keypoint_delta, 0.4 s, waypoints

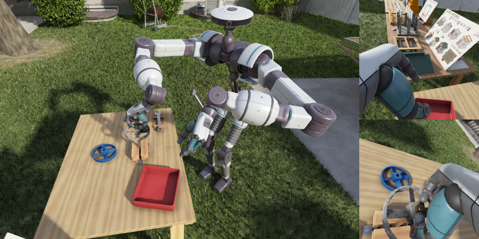R -228 730 915, 0 100 0, -94 0 35, 13, tips 24 34 133, 26 82 135, 8 54 93. L 14 618 649, -64 77 -8, -13 -1 99, 34, tips 21 -20 153, 22 -95 154, 8 -54 93. Base. Camera 1786, 0 59 81, 100 -1 0

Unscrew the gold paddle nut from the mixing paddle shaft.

R500501500495499501504499499t500503500i500497501m500500499 L500500500499501504500501495t500500500i500500500m500500500 B500500500
